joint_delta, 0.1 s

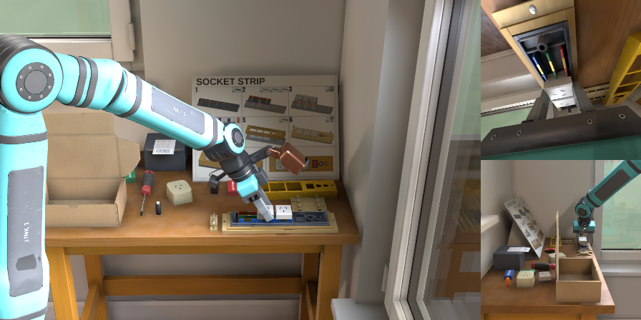R joints 7 5 122 -35 35 68, 691 -155 42, 33 -37 -87, 76 65 0, 44. Base. Camera -410 -989 918, 68 57 -47, 64 -77 0

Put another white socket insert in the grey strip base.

R500501500500499500515 B500500500
